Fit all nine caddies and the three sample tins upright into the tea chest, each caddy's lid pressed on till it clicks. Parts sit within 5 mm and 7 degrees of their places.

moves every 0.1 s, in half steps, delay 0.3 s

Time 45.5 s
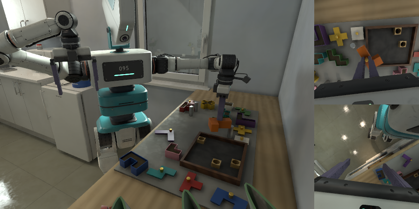C523 R419560432500600501594499535128e348518429 L572601445499600501456501410013e582549520

L503506407497534498500e464488419
L505514428497526498500
L505526451496518499500
R500500500 L505540474497510500500
L504544488498504499500
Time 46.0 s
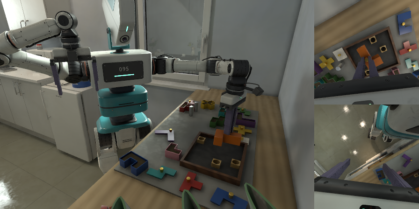C523 R419560432500600501594499535128e348519429 L572603416499600501427501431013e574547491

L504532495
L503518500
L502506501
hold
hold
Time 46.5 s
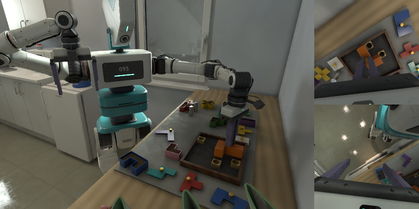C523 R419560432500600501594499535128e348519429 L572612411500600500423500436013e571551485

L500502500
L502504501
L502508504
L500510503
L500510500
L500508500
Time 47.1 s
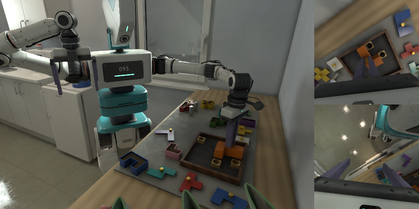C523 R419560432500600501594499535128e348519429 L573613411500600500423500436013e571552486

L500508500
L500510500
L501508498
L500508500
L500510500
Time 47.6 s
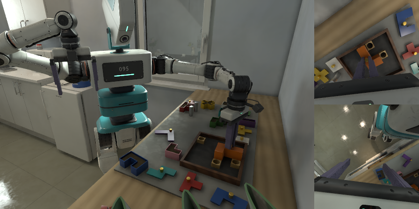C523 R419560432500600501594499535128e348519429 L573615411500600500423500436013e571553486

L500510500
L500508500500500500511
hold
hold
hold
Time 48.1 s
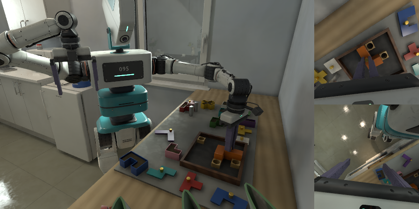C523 R419560432500600501594499535128e348519429 L573618411500600500423500436013e571554486

hold
hold
hold
hold
L500492500
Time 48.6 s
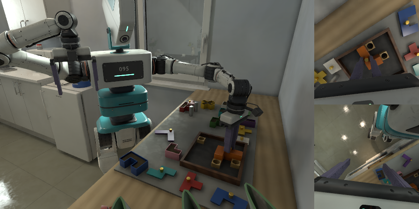C523 R419560432500600501594499535128e348519429 L573619411500600500423500436024e571554486

L503482502500498500500
L511480511500490500500
L520484523500480500500
L534490541500466500500
L549496558500452500512e529494555
L563500573500440500500e532492567
L571502582500430500500
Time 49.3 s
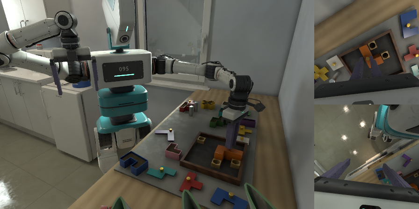C523 R419560432500600501594499535128e348519429 L575615414500600500428500430024e573553489

L571502582500430503500
L566500575502434501500
L553504563502446501500
L539510548500460500500
L524522528501476498500
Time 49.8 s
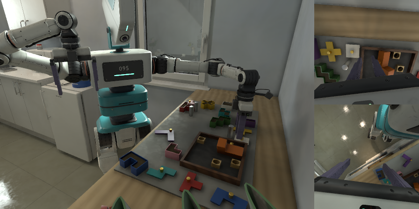C523 R419560432500600501594499535128e348519429 L590614431500600499472500404036e580552508

L513532513501488498500
L506530505
L502520501
L499510502
hold
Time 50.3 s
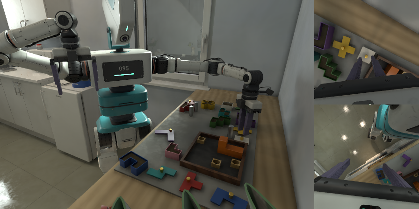C523 R419560432500600501594499535128e348518429 L601619445500600500512500401036e582554517

hold
hold
L500508500
L498518499
L500532500
L500540500
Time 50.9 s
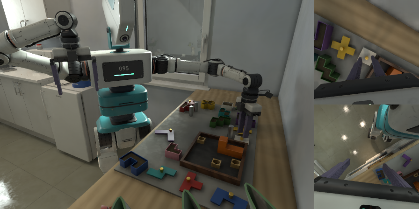C523 R419560432500600501594499535128e348518429 L601622445500600500512500401036e582554518

L501534498
L500524500
L500520500500500500463
hold
hold
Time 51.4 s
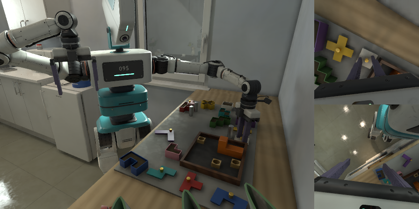C523 R418560432500600501594499535128e348518429 L601629445500600500512500401036e582557517

hold
hold
hold
hold
hold
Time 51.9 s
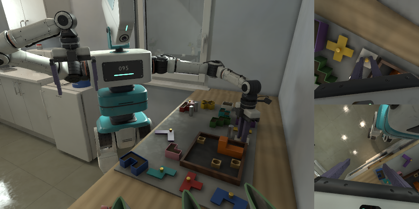C523 R418560432501600501594499535128e348519429 L601629445500600500512500401014e582557517

L503508500
L503490500
L502460501
L499428502e502474504
L499420504e503468500
L500428510e501478506
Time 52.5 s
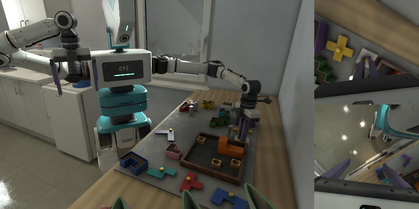C523 R418560432500600501594499535128e348519429 L601629445500600500512500401013e582557517

L502452527e503488522
L506474548
L508490572
L509498590
L511500604
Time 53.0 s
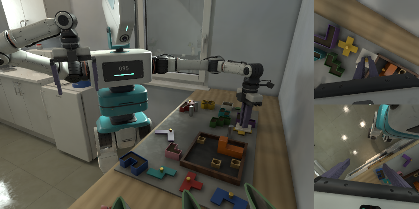C523 R419560432500600501594499535128e348518429 L601611447500600500512500401013e582551520

L509500613
L510500616
L511500617
L513500615
L513500615e460498585
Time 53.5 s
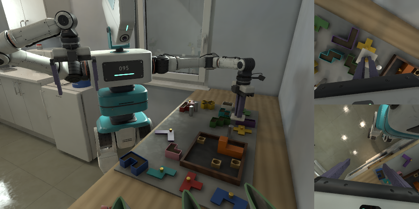C523 R419560432500600501594499535128e348518429 L604609473501600499512499401013e581550545

L511500617e452502582
L511500617e449500577
L511502617
L511502614
L510500608
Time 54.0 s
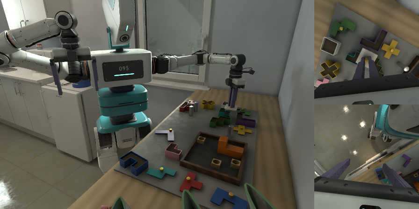C523 R419560432500600501594499535128e348518429 L607609506500600499512499401013e569548571

L510498598
L509500577
L506504558e474506521
L503508535
L502512517
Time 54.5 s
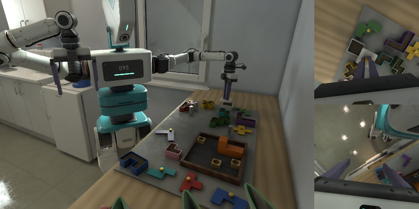C523 R419560432500600501594499535128e348518429 L610609536500600499512499401013e554547587

L502512507
L502510501
L500506500
hold
hold
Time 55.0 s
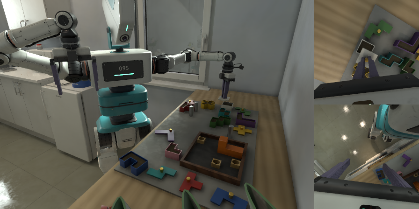C523 R419560432500600501594499535128e348518429 L611611545500600500512500401013e551548590

L507510500
L514520501
L526524502
L534522506
L530522503
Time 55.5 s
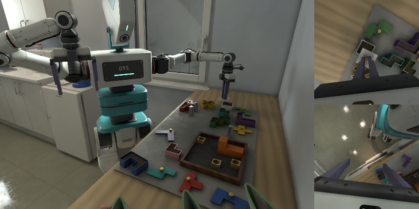C523 R419560432500600501594499535128e348518429 L611613545500600500512500401013e551548590

L520522503
L509520502
L503518500
L500516500
L500520500
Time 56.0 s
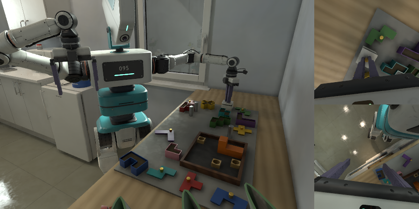C523 R419560432500600501594499535128e348518429 L618620546499600500512500401013e555549586

L500526500
L502530501
L502534501
L502538501
L502540501
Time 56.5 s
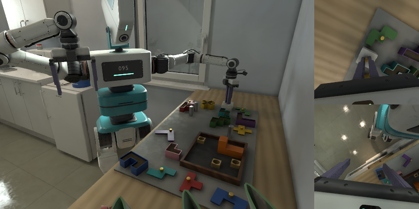C523 R418561432501600501594499535128e348518429 L618621546500600500512500401013e555549586

L502542501
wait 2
L502528501
L501512498
L498478496e495502504
L494446488e500500500
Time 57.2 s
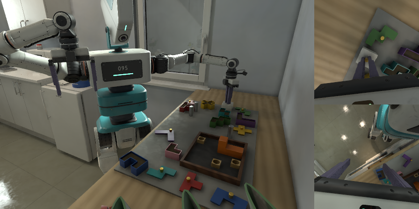C523 R417561432501600501594499535128e348518429 L618621546501600500512500401013e556549586

L482434471
L469450451
L458476430
L448494413
L441500402
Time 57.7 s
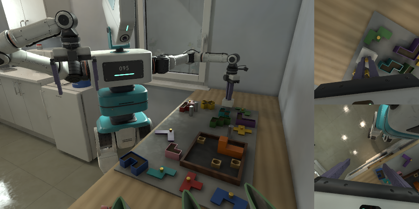C523 R419560432500600501594499535128e348518429 L617612543500600500512500401013e555549586

L438500397
L436500396e538506461
L438500397e541508453
L439500395e546504440
L437500394499502502500e548504431
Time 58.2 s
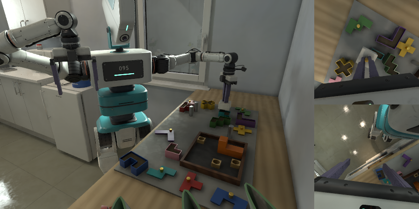C523 R419560432500600501594499535128e348518429 L603609519500600500512500401013e561547581

L436500396
L438500397
L438500397
L437498394
L437498394
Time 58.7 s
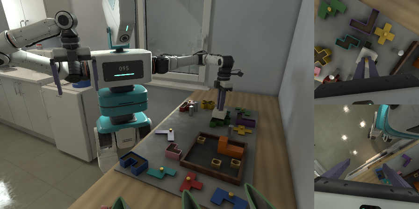C523 R419560432500600501594499535128e348518429 L585609490500600501511501401013e574549563

L439500395
L438500397e509502386
L436500396e501496387
L437500394
L439500395
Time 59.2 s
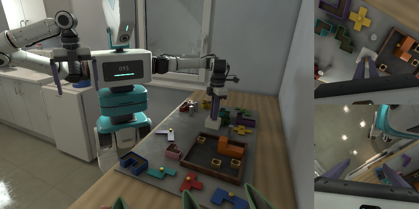C523 R419560432500600501594499535128e348518429 L568609461500600501511501401013e582551533

L438498397
L438498397
L441500399497502500500
L446500409
L456500426
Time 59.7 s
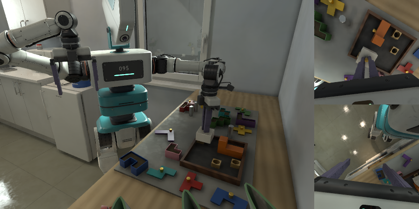C523 R419560432500600501594500535128e348518429 L551609432500600501511501401013e578551500

L468502443e463492449
L482508464
L491512483
L496516495
L500512497
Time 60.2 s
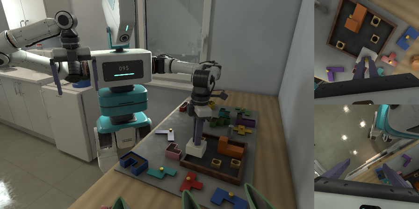C523 R419560432500600501594499535128e348518429 L537609409500600501510501401013e565550478

hold
hold
L502500501
hold
hold
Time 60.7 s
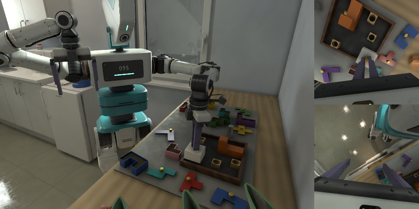C523 R419560432500600501594499535128e348518429 L536612406500600500511500401013e564552476

hold
L500502500
L502506501
L502508501
L502510501
L500510500
L500510500
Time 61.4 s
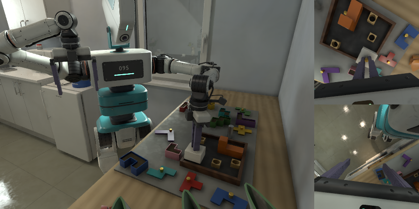C523 R419560432500600501594499535128e348518429 L536613407500600500510500401013e564552476

L500510500
L500512500
L500512500
L500510500
L500508500500500500511
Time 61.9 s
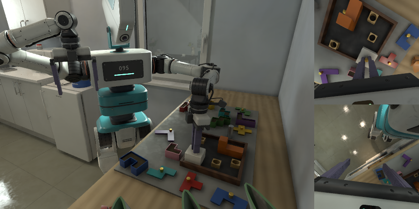C523 R419560432500600501594499535128e348518429 L537616407500600500510500401013e564553477

hold
hold
hold
hold
hold
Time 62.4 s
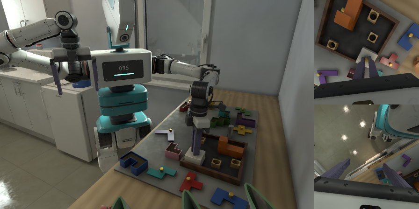C523 R419560432500600501594499535128e348518429 L537619407500600500510500401013e564555477

hold
hold
L500490500
L502478501
L502462504500498500500
L507452508499496502538
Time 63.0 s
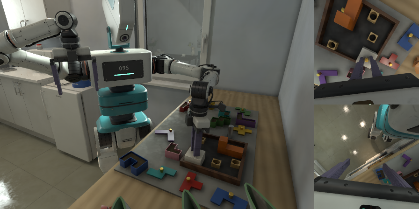C523 R419560432500600501594499535128e348518429 L537619407500600500510500401024e564555477

L515454519495490506500
L526464532493482510500
L541480549490476513500e552496577
L549494560485470516500
L556500568484464518500
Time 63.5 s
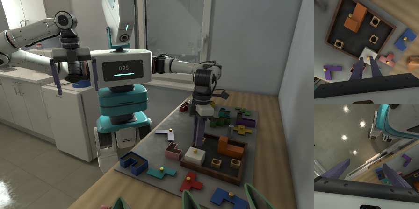C523 R418560432500600501594499535128e348518429 L538608409498600498514498401024e567551480

L561500572484462521500
L563498573484462521500
L563498573483462519500
L564498571483462519500
L565496573484464521500
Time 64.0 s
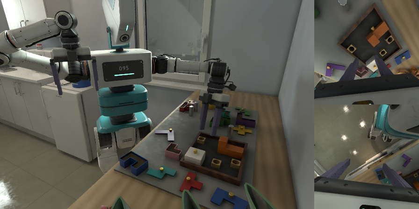C523 R419560432500600501594499535128e348518429 L554606427485597479548488413062e581553510

L565496573484464521500
L567498574483462519500
L567498574483462519500e455474614
L568496572483462519500e452482596
L567496571483462519500
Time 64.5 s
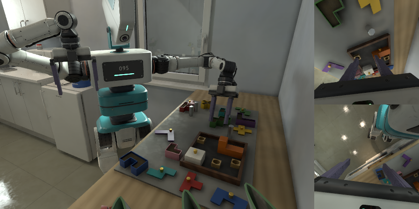C523 R419560432500600501594499535128e348518429 L572605448479588456578487438062e580550548

L563496569484464518500
L555496560487470517500
L545498547489478514500
L530500530494484508500
L517500518496490505500
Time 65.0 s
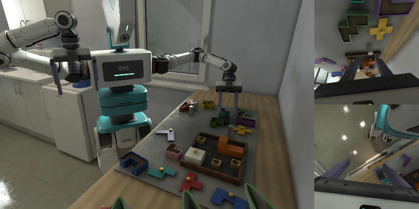C523 R419560432500600501594499535128e348518429 L589604467484575436596496471062e566544575

L507500508499496502500
L503500502
hold
hold
B500500499
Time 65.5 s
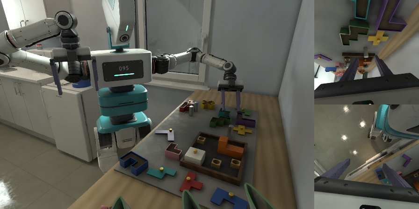C523 R419560432500600501594499535128e348518429 L595604474487571430598500482062e561545581

B500500491
B500500475
L498500499 B500500459
R497500500 L497500498 B500500446
B500500438
L498500499 B500500435
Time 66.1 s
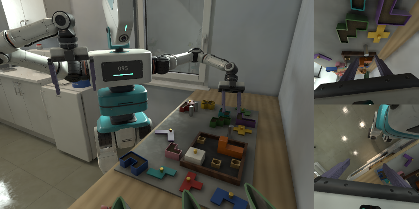C523 R416560433500600501595500532128e345518433 L594604469485571431598500478062e563545577

B500500437
B500500445
B500500458
L502500501 B500500474
B500500490
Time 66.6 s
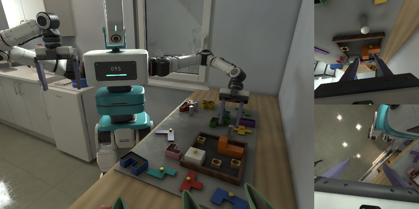C523 R395560443501600501600499507128e328518458 L576604432468571437589500455062e573545548

R501500498 L503500502
hold
hold
hold
L498508499500500500494
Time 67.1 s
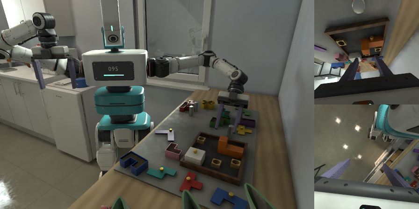C523 R391560446501600501600499500128e323518468 L571604424464571440586500449062e575545536

L498518496500498500500
L496530492
L494538491500498500500
L496540492498498499494
L498540496
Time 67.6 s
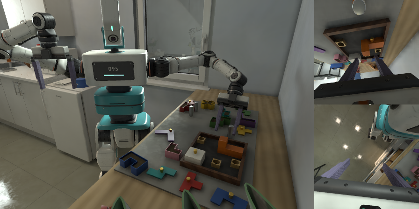C523 R391560446501600501600499500128e323518468 L571606424464571439586500450060e576545536

L498530499
L498520499
L500512500
L500506500
hold
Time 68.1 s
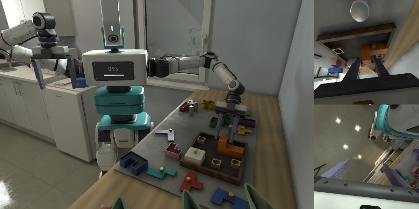C523 R391560446501600501600499500128e323518468 L570616422465571438587500450050e577546534

hold
L500500500500500500460
L500500500500500500460
L500500500500500500460
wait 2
L500500500502500501466
hold
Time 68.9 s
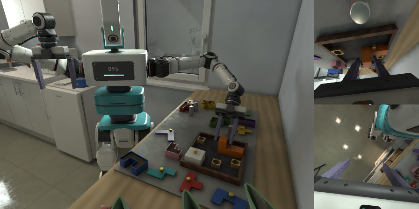C523 R391560446501600501600499500128e323518468 L569617422465571438587500450050e577546533

L500500500500500500500
hold
hold
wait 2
L500496503
L499490504
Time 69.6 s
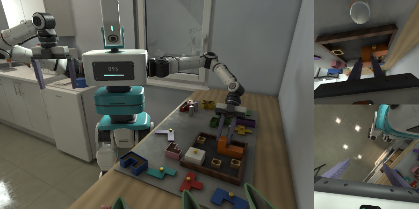C523 R391560446501600501600499500128e323518468 L569617422465571439587500450032e577546533

L498486503504500498500
L494486501509500494500
L492490497517500491500
L492492491525500487500
L489496484535502481500
L489500481541502476500
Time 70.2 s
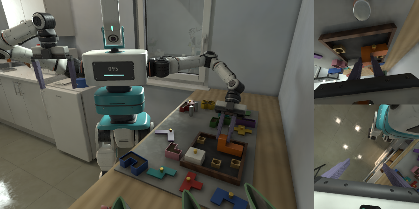C523 R391560446501600501600499500128e323518468 L569615423466574441587500451032e577545533

L490502480545500471500
L491502478546498472500
L490504477546498472500
L489508479546500472500
L489510481546500472500
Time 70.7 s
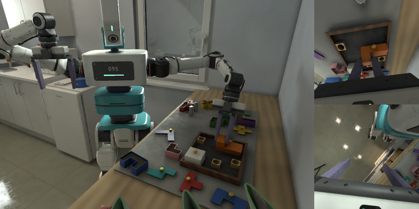C523 R391560446501600501600499500128e323518468 L567614420480592467586501450032e582545513

L489512484547500471500
L489514484547500471500e443520373
L488516486548502474500e434496379
L490516487545502474500e430472394
L493516490542502474500e423466406
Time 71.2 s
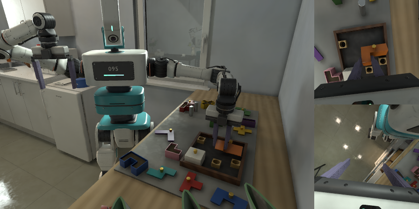C523 R391560446501600501600499500128e323518468 L564616414508599515587501451032e576558476

L499512492535500477500e420474416
L498512493529500482500e424488435
L499508494520502487500e441496455
L500504497512502491500e462500474
hold
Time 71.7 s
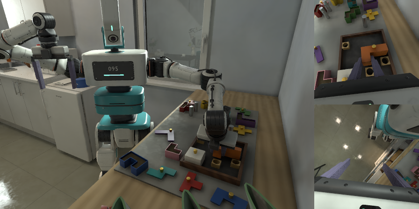C523 R391560446501600501600499500128e323518468 L562621410529579554587501451032e556554447

L500502500501500498500
hold
hold
hold
L501500498
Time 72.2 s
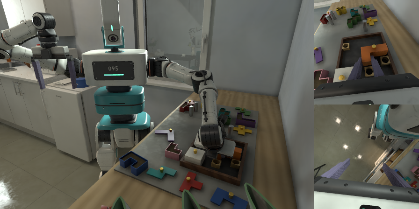C523 R391560446501600501600499500128e323518468 L561622410535571561587500451032e546553440

L501504496
L500506493
L502506494501502498500
L502506497
L500506497
